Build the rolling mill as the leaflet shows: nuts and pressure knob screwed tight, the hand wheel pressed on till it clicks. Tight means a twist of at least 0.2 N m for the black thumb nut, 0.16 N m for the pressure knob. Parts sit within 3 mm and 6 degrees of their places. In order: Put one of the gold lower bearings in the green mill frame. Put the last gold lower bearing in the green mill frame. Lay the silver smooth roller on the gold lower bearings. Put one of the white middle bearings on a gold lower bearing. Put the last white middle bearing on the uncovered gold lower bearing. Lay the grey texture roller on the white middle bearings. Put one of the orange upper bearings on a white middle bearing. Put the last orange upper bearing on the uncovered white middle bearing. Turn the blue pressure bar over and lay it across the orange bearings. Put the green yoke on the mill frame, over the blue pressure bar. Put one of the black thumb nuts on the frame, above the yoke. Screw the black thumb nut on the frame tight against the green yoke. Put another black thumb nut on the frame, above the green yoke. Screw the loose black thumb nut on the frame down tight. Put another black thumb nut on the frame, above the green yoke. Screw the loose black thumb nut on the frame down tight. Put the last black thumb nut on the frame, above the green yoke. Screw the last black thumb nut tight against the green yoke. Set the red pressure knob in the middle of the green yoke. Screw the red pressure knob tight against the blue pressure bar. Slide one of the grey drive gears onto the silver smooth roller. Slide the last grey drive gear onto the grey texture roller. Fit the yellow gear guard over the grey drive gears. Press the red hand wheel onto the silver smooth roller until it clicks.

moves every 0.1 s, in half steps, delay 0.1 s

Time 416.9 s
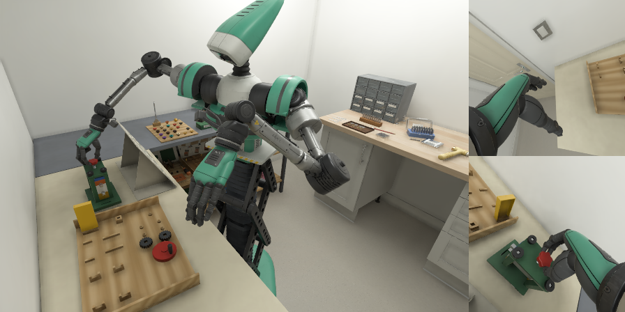C529 R351644500501600500438500422026t503526623i526565625m507568625r489543556l478542551e404557585 L487598377500600500556500583096t515512623i521394624m504394625r487393622l472396602e568598413

Rt526538484i495483494m499481492
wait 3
R498496504
Ri495481493
hold
hold
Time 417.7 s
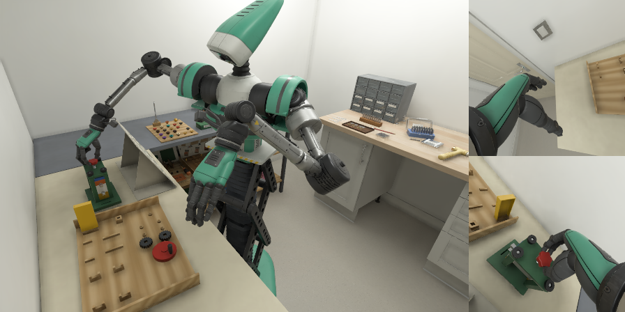C529 R351644500501600500438500421026t503526623i525566625m506567625r489543556l478542551e404557585 L487598377500600500555500583096t515512623i521394624m504394625r487393622l472396602e568598413

Rt516522495i497489497m499489496
R497496501500504500500t502502500i500499500m500499500
R497488501t500499500i500501500m500501500
R499476502t501499500i500501500m500502500
R502458501500504500500t501499500i500501500m500502500
R502452501t500498500i500501500m500503500
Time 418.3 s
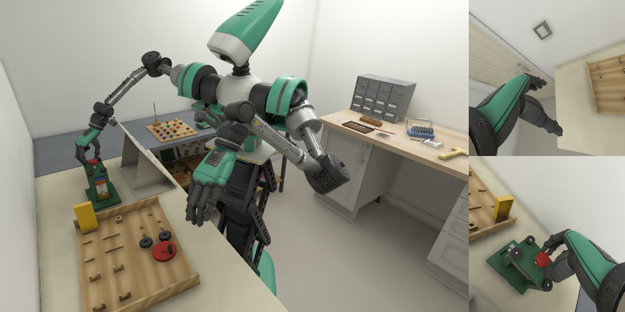C529 R351642501501600500437500422030t503524623i525569626m506569625r489543556l478542551e405556585 L487598377500600500556500583096t515512623i521394624m504394625r487393622l472396602e568598413

R502466501t504492500i500507500m500508500r500498502l500499501
R500486500t507490501i499510500m500510500r500498506l501498505
Rt508493501m500507500r500500505l500499504
Rt507497501m500502500r500500503l500499503
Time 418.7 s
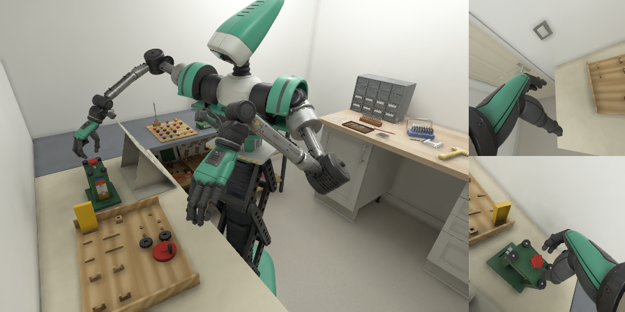C529 R351635501501600500436500423043t507517623i525574626m506577625r490541558l478540553e407554587 L487598377500600500556500583096t515512623i521394624m504394625r487393622l472396602e568598413

Rr500500502l500500502
hold
Rt501501500r500500502l501500502
Rr500500502
R503500499r500500502l501500502
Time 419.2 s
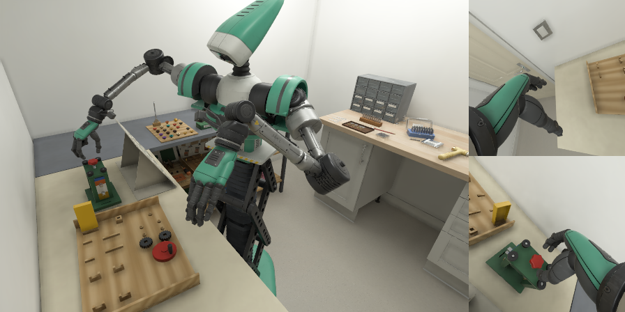C529 R351635501501600500436501423049t514514624i524578625m506579625r490541563l478540557e406554587 L487598377500600500556500583096t515512623i521394624m504394625r487393622l472396602e568598413

Rt501500500r500500502
hold
R500500500l500500501
Rr500499501
hold
R500482500
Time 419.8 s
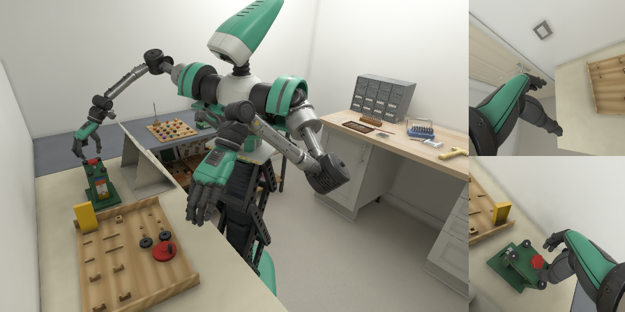C529 R351635500501600500436501423049t515515624i524578625m506579625r490541566l478539559e406554587 L487598377500600500556500583096t515512623i521394624m504394625r487393622l472396602e568598413

R500452500
R500426500
R502420501
R503420499
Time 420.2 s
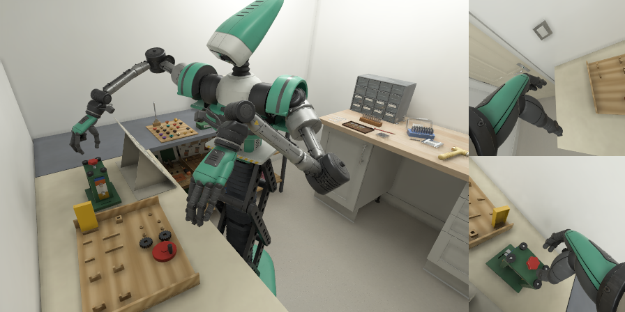C529 R351626501501600500436500423049t515515624i524578625m506579625r490540566l478539560e408552588 L487598377500600500556500583096t515512623i521394624m504394625r487393622l472396602e568598413

R501420498
R498438499
R499468502
R500492500
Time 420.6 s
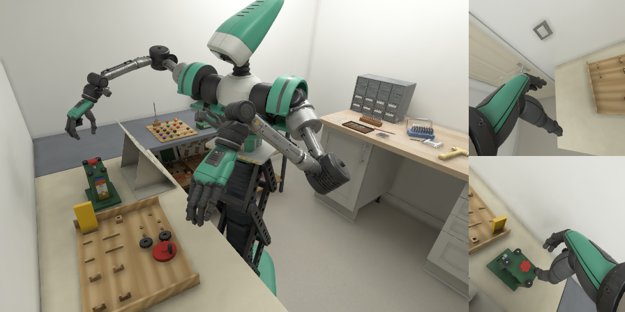C529 R351611500500600500436500423049t515515624i524578625m506579625r490540566l478539560e411550590 L487598377500600500556500583096t515512623i521394624m504394625r487393622l472396602e568598413

hold
hold
hold
B500501499
B501507491
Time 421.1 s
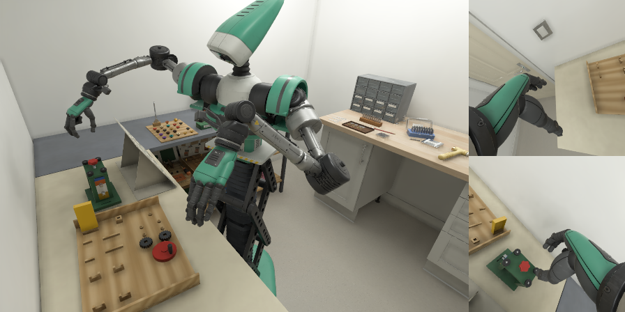C529 R351610500501600500437501423049t515515624i524578625m506579625r490540566l478539560e411550590 L487598377500600500556500583096t515512623i521394624m504394625r487393622l472396602e568598413

B504519477
B507533460
B510544447
B513552437
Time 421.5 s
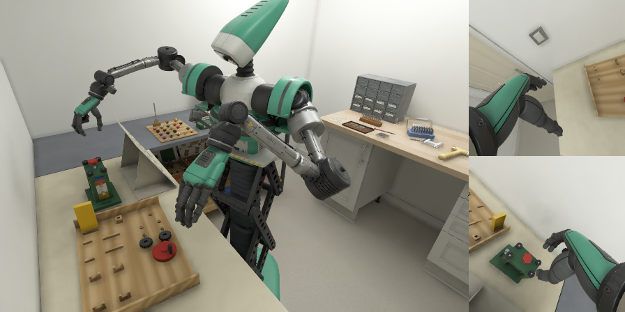C529 R356611508501600500430501428049t515515624i524578625m506579625r490540566l478539560e422550591 L481597374501600499562500578096t515512623i521394624m504394625r487393622l472396602e567598404

B515556431
B515557430
B513553434
B511546443
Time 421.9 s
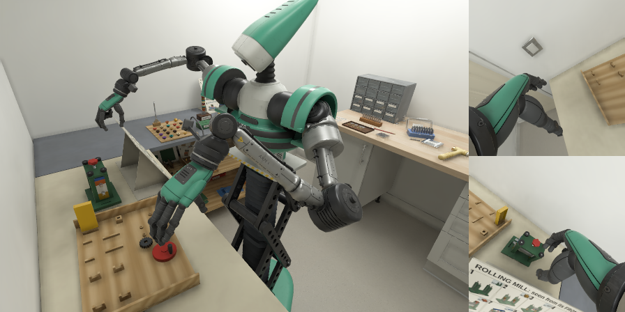C529 R376610517500600500418500443049t515515624i524578625m506579625r490540566l478539560e454550588 L472598361500600500576500565096t515512623i521394624m504394625r487393622l472396602e560598376

B508536455
B505524471
hold
hold
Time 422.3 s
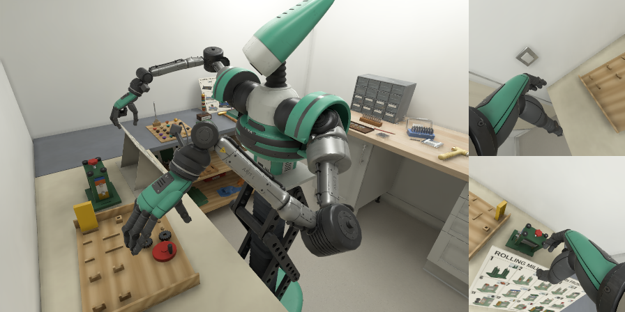C529 R387609522500600500412500453049t515515624i524578625m506579625r490540566l478539560e475550583 L465598355500600500583500555096t515512623i521394624m504394625r487393622l472396602e553598359

hold
hold
hold
hold
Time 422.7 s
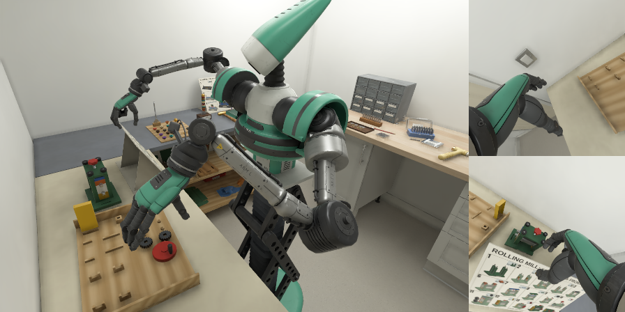C529 R385610524501600499412501453049t515515624i524578625m506579625r490540566l478539560e476550583 L464598358500600500583500555096t515512623i521394624m504394625r487393622l472396602e552598358

hold
hold
hold
hold
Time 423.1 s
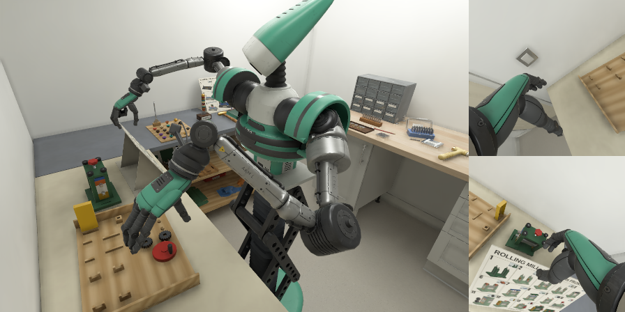C529 R386610522501600500412501453049t515515624i524578625m506579625r490540566l478539560e476550582 L464598356500600500583500556096t515512623i521394624m504394625r487393622l472396602e553598358

hold
Rt500499500i499502500m500499500
Rt500493501i498509501m499488495
Rt500483501i495519501m499471477
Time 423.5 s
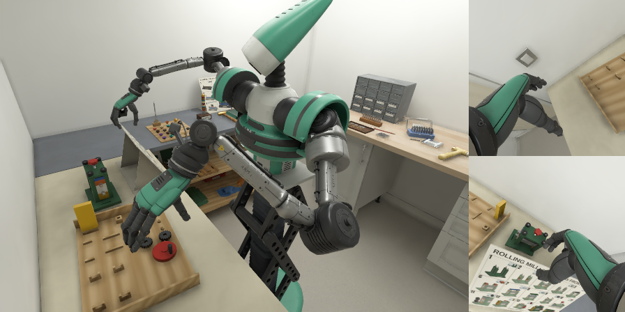C529 R386610523501600500412501453050t515514624i524580626m506578625r490540566l478539560e476550583 L464598357500600500583500556096t515512623i521394624m504394625r487393622l472396602e552598359

Rt500477499i494522499m500468458
Rt500481498i494516497m500480462
Rm501494475
Ri498503499
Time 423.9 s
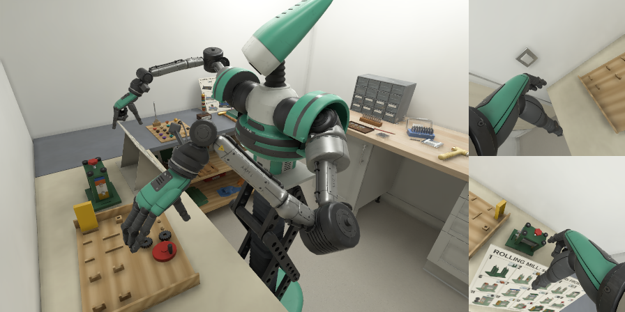C529 R386610523501600500412501453069t515490624i517604625m506544582r490540566l478539560e476550583 L464598357500600500583500556096t515512623i521394624m504394625r487393622l472396602e553598358

Rm500500495
Rt500503501i499500500
R510500475496496498500t500508501i499494501
R526500433490492495500t500513501i499489501
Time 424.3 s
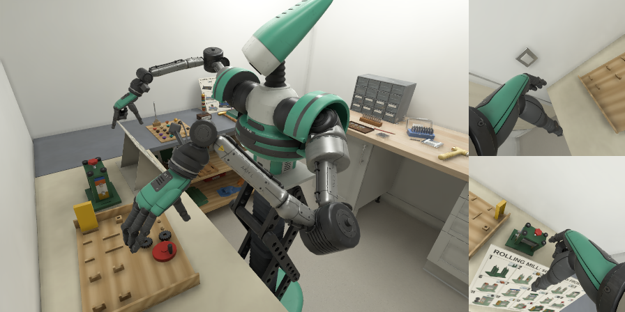C529 R386610522501600500412501453070t515490624i515605624m506544575r490540566l478539560e476550583 L464598357500600500583500556096t515512623i521394624m504394625r487393622l472396602e552598359

R538500402486488493500t500513500i500488501
R541500390487486491500t500512500i500488500
R541500390487486489500t500511500i500487500
R541500394487486489500i500495500
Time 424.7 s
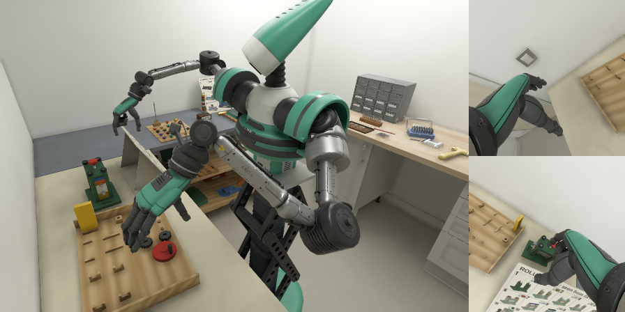C529 R394610502507599491416501445045t515506624i515589625m506544575r490540566l478539560e471554581 L464598357500600500583500556096t515512623i521394624m504394625r487393622l472396602e552598359

R538500400487488491500i500495500
R536500404487488491500t501509500i501491500m500500499r500500499l501500499
R536500402487488491500t500501500i500497500r500501500l501500500
R538500398487488491500t500509499i501490499m500500499r500500499l500500499
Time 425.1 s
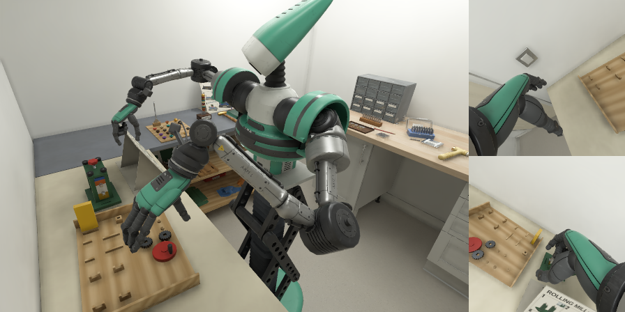C529 R402610481515597483422501438031t515515624i515578625m506544574r490540566l479539559e461562577 L464598357500600500583500556096t515512623i521394624m504394625r487393622l472396602e552598358

R536504402487488489500t500496500i500503500m500500501r500500501l500500501
R534510408489488489500t500496500m500500501
R531528418489488489500
R528550428489486489500
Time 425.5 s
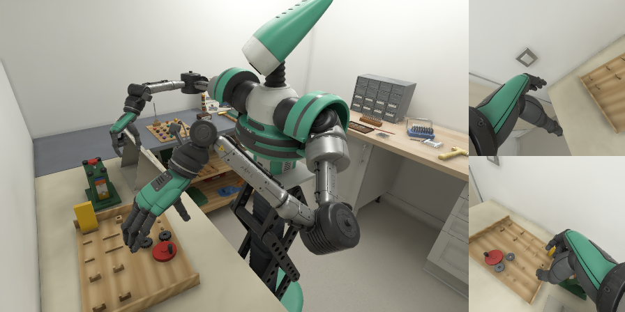C529 R410611461524594477428501431033t515514624i515580625m506544575r490540566l479539560e450575569 L464598357500600500583500556096t515512623i521394624m504394625r487393622l472396602e552598359

R524574437489486487500
R519592445489486487500e484546467
R517602451489488487500
R515602455489488489500
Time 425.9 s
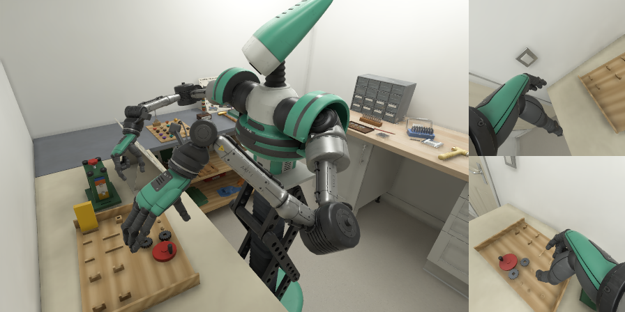C529 R416627447535589473436502424035t515512624i515581625m506544575r490540567l479539560e444586560 L464598357500600500583500556096t515512623i521394624m504394625r487393622l472396602e552598359

R517604455489488487500
R517602455489488487500
R515602455491488489500
R515602455491488489500
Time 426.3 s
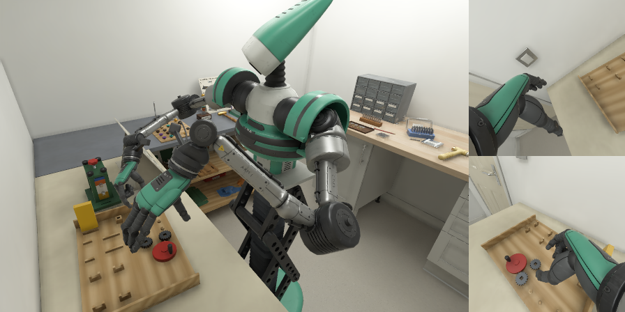C529 R420648438546583470443502418035t515512624i515581625m506544575r490540567l479539560e443598552 L464598357500600500583500556096t515512623i521394624m504394625r487393622l472396602e553598359

R517602455491488487500
R515600455489488487500
R512574467493492492500
R507536484
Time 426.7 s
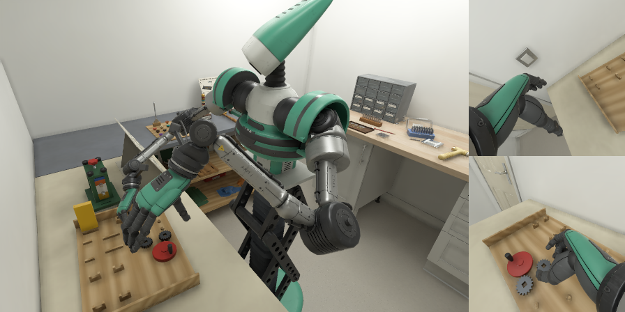C529 R423669428557576469451501413035t515512624i515581625m506544575r490540567l479539560e445612538 L464598357500600500583500556096t515512623i521394624m504394625r487393622l472396602e553598359

hold
hold
hold
hold
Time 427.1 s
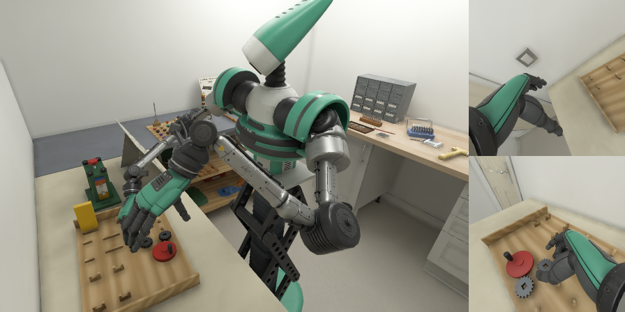C529 R424671427557576469451500413035t515512624i515581625m506544575r490540567l479539560e446615535 L464598357500600500583500556096t515512623i521394624m504394625r487393622l472396602e553598359

R500504500498500500500
R500518500
R502532502
R502542500
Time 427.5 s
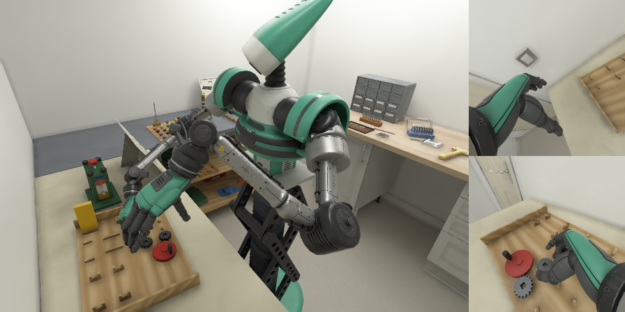C529 R424673427557576468451500413035t515512624i515581625m506544575r490540567l479539560e447616535 L464598357500600500583500556096t515512623i521394624m504394625r487393622l472396602e553598359

R500546500
R500538500
R500530502e501506490
R502516500
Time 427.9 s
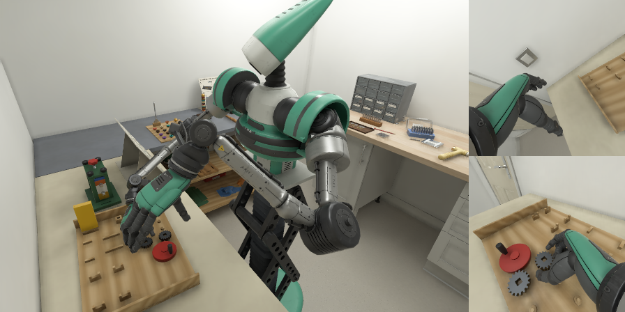C529 R424682427557576468451500413035t515512624i515581625m506544575r490540567l479539560e449619531 L464598357500600500583500556096t515512623i521394624m504394625r487393622l472396602e553598359

R500506500
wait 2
Rt500504500i500497500
Rt500506500i500495500
Ri500495500
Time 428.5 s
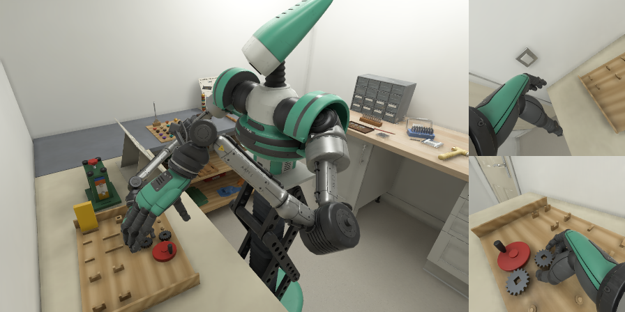C529 R424683427557576468451499413034t515513624i515580625m506544575r490540567l479539560e449620531 L464598357500600500583500556096t515512623i521394624m504394625r487393622l472396602e552598358

Rt500504500i500495500
Rt500504500i500495500
Ri500495500
Rt500504500i500501500
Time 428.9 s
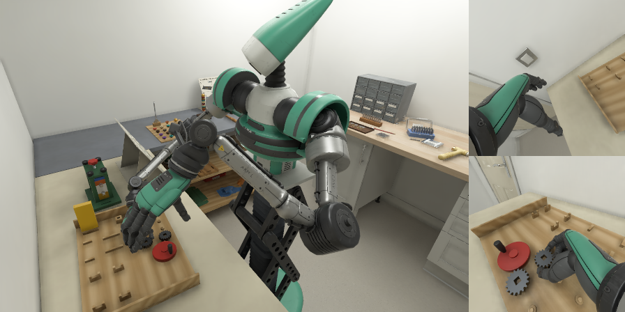C529 R424683427557576468451500413024t515520624i515574626m506544575r490540567l479539560e449619531 L464598357500600500583500556096t515512623i521394624m504394625r487393622l472396602e552599359

Rt500505499i500494499m500500499r500500499l500500499
Rt501517496i502482495m500500497r500500497l500500498
Rt502528492i504470491l501500497
Rt503531490i504468489m500500497r500500497
R500498500t503532490m500500497r500500497l501500497
R500496500m500500497r500500497
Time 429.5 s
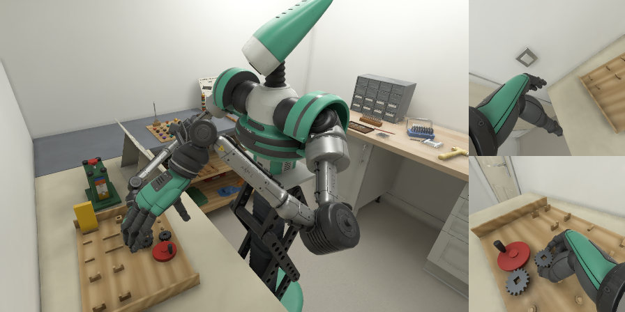C529 R424683427557576468451500413021t515522624i515572625m506544571r490540564l479540557e449620531 L464598357500600500583500556096t515512623i521394624m504394625r487393622l472396602e552599359

R500490502t503532489m500500497r500500497l500500498
R500480502m500500497r500500497l500500498
R500458500
R500440498m500500497r500501497l500501498
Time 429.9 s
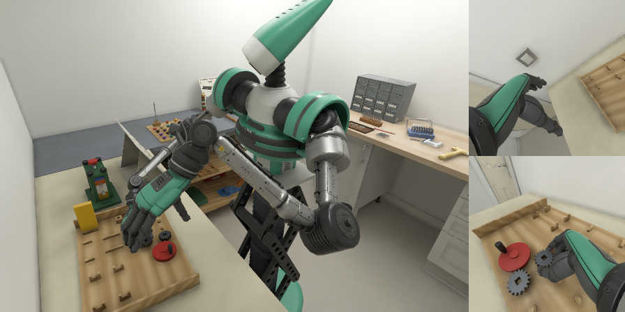C529 R424682427557576468451500413021t515522624i514572625m506544567r490540560l479540554e449619532 L464598357500600500583500556096t515512623i521394624m504394625r487393622l472396602e552599359

R498454500
R500482500
R500496500m500501498r500501499l500501498
hold
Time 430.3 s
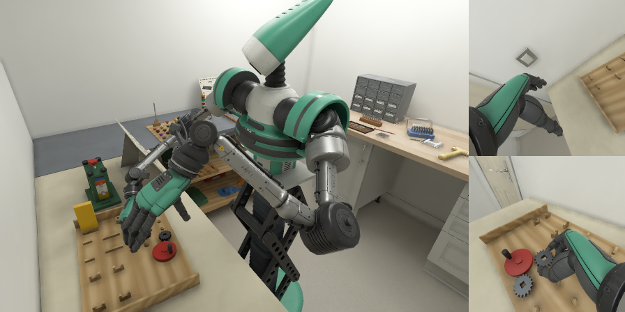C529 R424674427557576468451500413021t515522624i514572625m506544565r490541557l478541552e447616535 L464598357500600500583500556096t515512623i521394624m504394625r487393622l472396602e552598359

R500498500
Rt502531489i506468489r500502499
R500492502504498502500
R487460511519496511500
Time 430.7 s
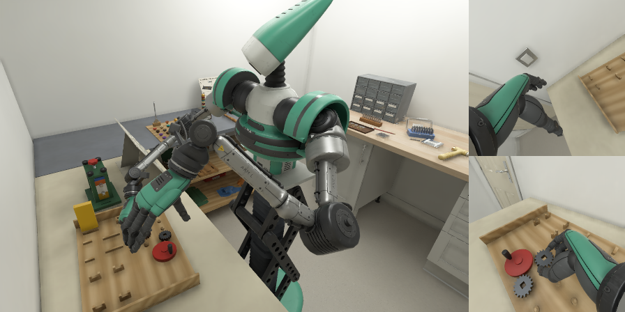C529 R424673427557576468451500413021t515522624i516572625m506545563r490542556l478541551e447616535 L464598357500600500583500556096t515512623i521394624m504394625r487393622l472396602e552599359

R473426522537494522500
R456424535546496529500t509530490
R445442545548496529500
R430464558552494531500t512530490i496468488
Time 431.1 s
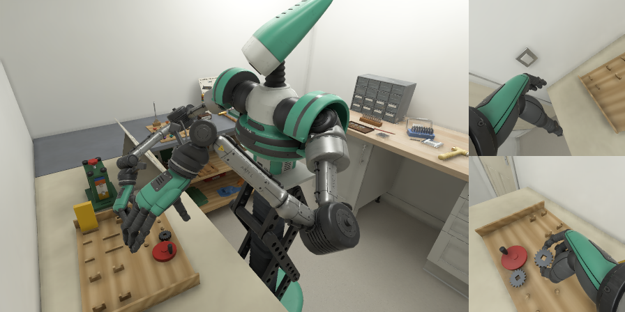C529 R418663432546588487453512412020t509524623i524571626m506545563r490543556l478541551e440605536 L464598357500600500583500556096t515512623i521394624m504394625r487393622l472396602e552598358

R420480569556492531500
R415492573556492531500t511531489i493468487
R418498571554492529500t513531489i489468486
R420500569554492529500t514532489i487468486e482472465
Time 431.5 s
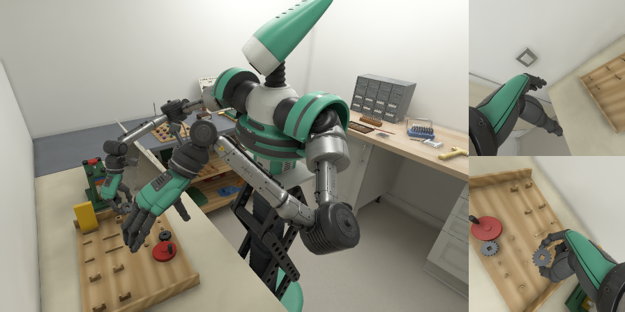C529 R402659447525594524452533419018t511523624i534568625m506545563r490543556l478541551e435597532 L464598357500600500583500556096t515512623i521394624m504394625r487393622l472396602e552598359

R418502571554492529500t515532489i492467486
R411504577558492532500t506533489i503471490
R409508581562492534500t498533489i505473491
R418512571556492529500t494531490
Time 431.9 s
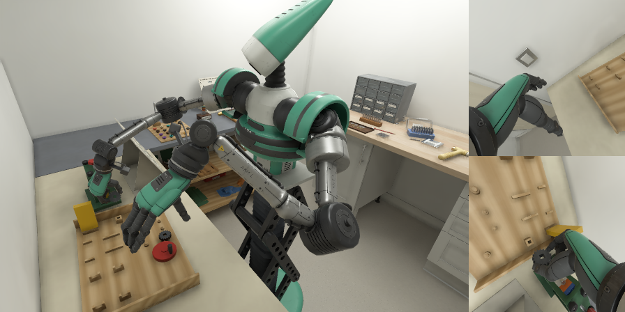C529 R383659463504581559446551433020t529522624i514570625m506545563r490543556l478541551e432593525 L464598357500600500583500556096t515512623i521394624m504394625r487393622l472396602e552599358

R434518558547494523500t493530490i505471490
R453536543533494518500t492530490
R468554530521496511500
R483566519512496507500
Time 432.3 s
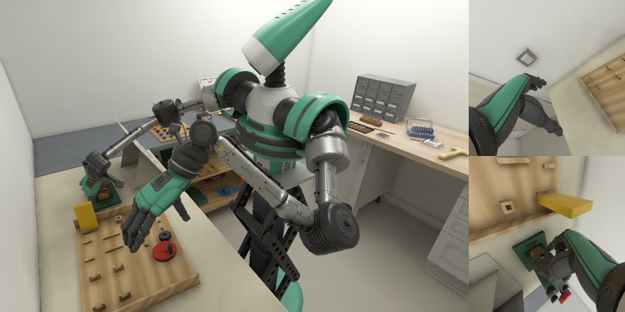C529 R367662476489557582438561450020t525523624i514571625m506545563r490543556l478541551e432594515 L464598357500600500583500556096t515512623i521394624m504394625r487393622l472396602e552599358

R493564510
R500542504t496530490i506469489
R502518502500500500500
Rt495530489
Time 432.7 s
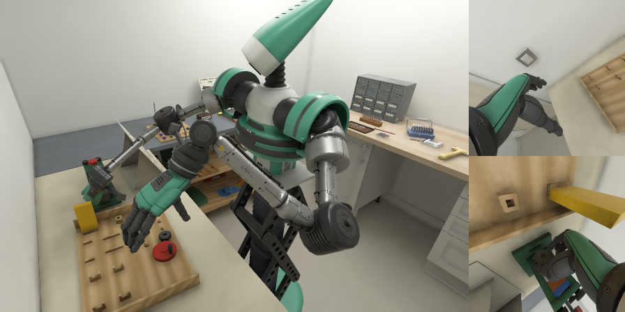C529 R365674479486552584437561452021t522523624i516572626m506545563r490543556l478541551e434599510 L464598357500600500583500556096t515512623i521394624m504394625r487393622l472396602e552599358

hold
Rt504530489i498467487
hold
R498500502500500502500t510530490
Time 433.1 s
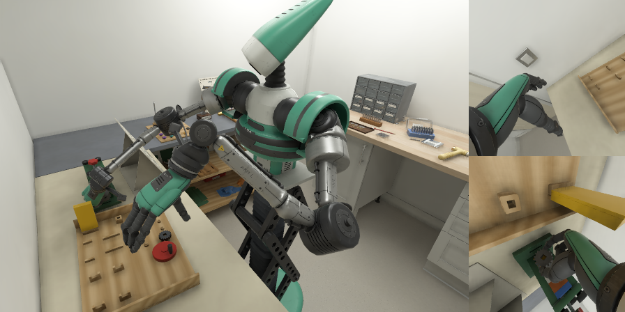C529 R365674479486552584437561452020t512523624i522572626m506545563r490543556l478541551e434599510 L464598357500600500583500556096t515512623i521394624m504394625r487393622l472396602e552599358

R496498504503498512500
R494496508507498522500e498496508
R493496510507498518500
R491496511t502532489i500469488
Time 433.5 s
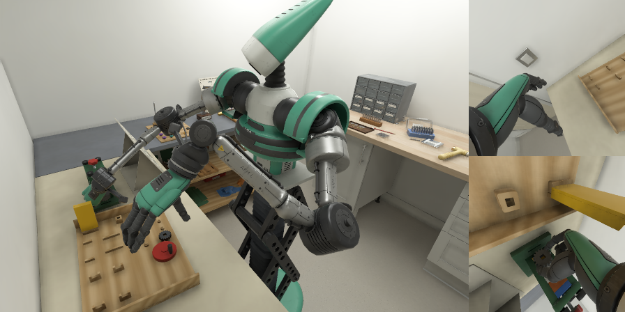C529 R364674480482549585433557453021t519522624i519572626m506545563r490543556l478541551e434599511 L464598357500600500583500556096t515512623i521394624m504394625r487393622l472396602e552599358

R491498511
R493498510
R493496510
Rt497531489
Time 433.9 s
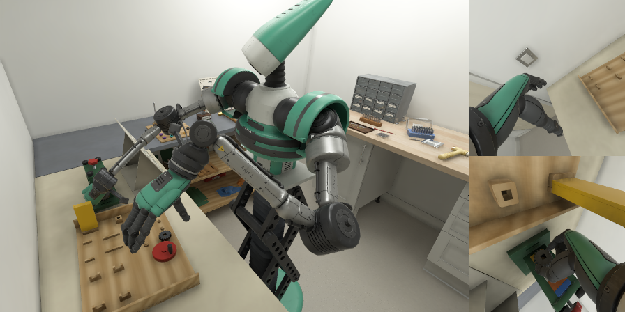C529 R362674481480547586431556453021t522522624i514571625m506545563r490543556l478541551e434599511 L464598357500600500583500556096t515512623i521394624m504394625r487393622l472396602e553599358

hold
hold
R498496504496500508500t496531490
R500496500493500512500
R500496500500500502500t495531490
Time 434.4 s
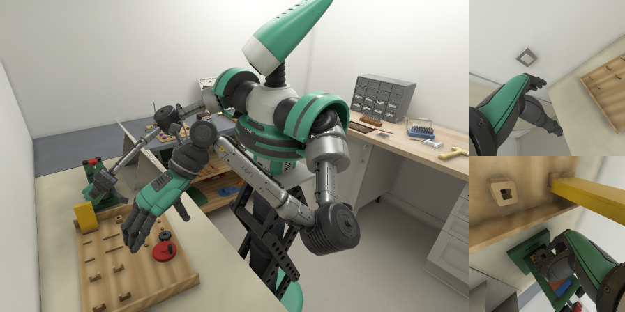C529 R362674481479548585430554452021t522522624i514571625m506545563r490543556l478541551e434599512 L464598356500600500583500556096t515512623i521394624m504394625r487393622l472396602e553598358

R498496502509500489500
R498494502509500487500
R500494500
R502496502496500508500t496531490i506468489
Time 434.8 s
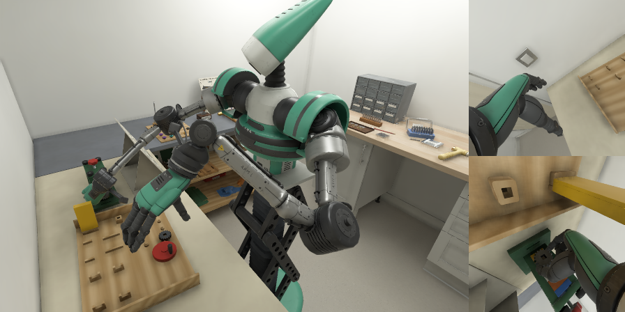C529 R362674482481547586433558454021t519522624i514572625m506545563r490543556l478541551e434599510 L464598357500600500583500556096t515512623i521394624m504394625r487393622l472396602e552598359

R504496502489500517500
R504498500496500506500
R500500498507500490500
R498500496511500487500t505530490
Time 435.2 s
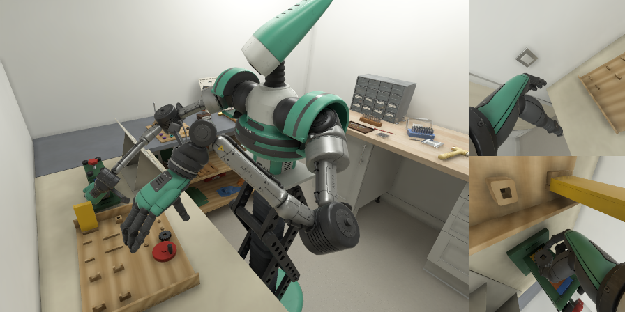C529 R363674482478549585430552452020t512523624i522572626m506545563r490543556l478541551e434599514 L464598357500600500583500556096t515512623i521394624m504394625r487393622l472396602e552598358

R496500496
R498496498496500508500t508530490
R500494500487500517500
R500496504494500508500t508531490
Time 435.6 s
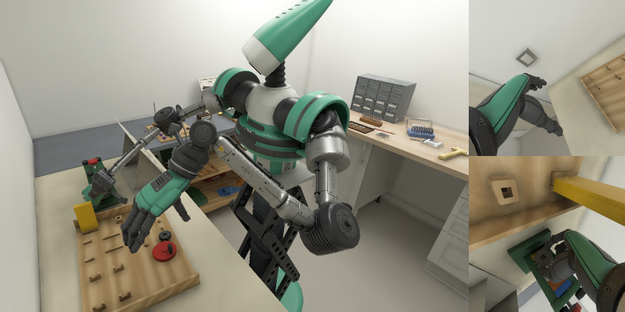C529 R362674481480547586431556454021t512523624i522571626m506545563r490543556l478541551e434599511 L464598357500600500583500556096t515512623i521394624m504394625r487393622l472396602e552598358

R498498504504500494500
Rt508531490
hold
R502498500
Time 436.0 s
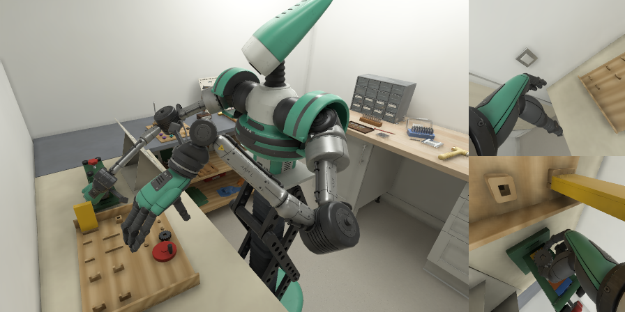C529 R362674482480547586431555453021t515522624i522571626m506545563r490543556l478541551e434599512 L464598357500600500583500556096t515512623i521394624m504394625r487393622l472396602e553598359

Rt507532489i498468487
R500498502
R496500506
R493502512t511532489i487468486
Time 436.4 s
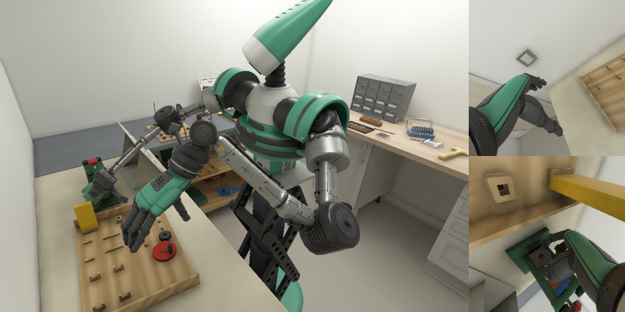C529 R362673482480547586431555453019t514522624i533568625m506545563r490543556l478541551e434599512 L464598357500600500583500556096t515512623i521394624m504394625r487393622l472396602e552598358

R493502512t514532489i485468486
Rt515532489i490467486
Rt508533488i499469488
Rt500533489i503472490
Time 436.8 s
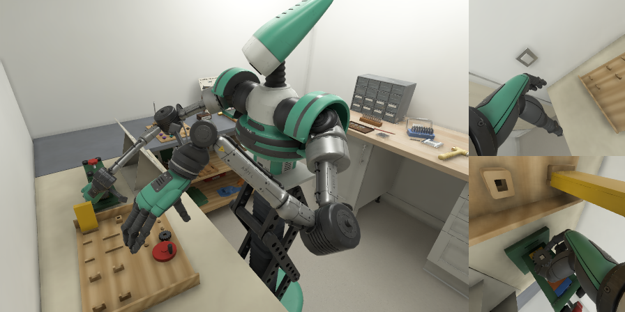C529 R361674483480547586431555453021t525521624i516570625m506545563r490543556l478541551e434599512 L464598356500600500583500556096t515512623i521394624m504394625r487393622l472396602e553599358

Rt498526493i503480494
Rt499509499i501493499
Rt500499500i500500501
Rt500498500i500501500
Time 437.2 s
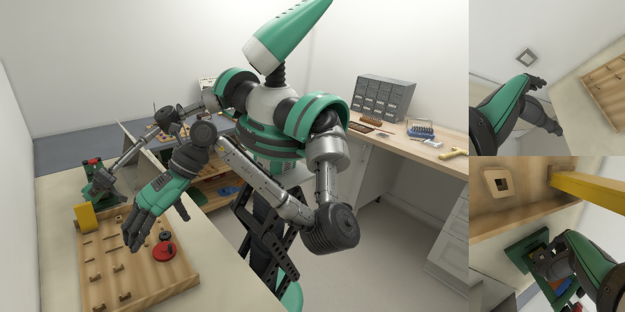C529 R361674483479548585431555453022t527521624i514570625m506545563r490543556l478541551e434599512 L464598357500600500583500556096t515512623i521394624m504394625r487393622l472396602e553598358

R498500506t500498500i500501500
Rt500498500i500502500
Rt498495500i499506500m500500502r500499501l500499501
Rt493492500i500512500m500499506r500499502
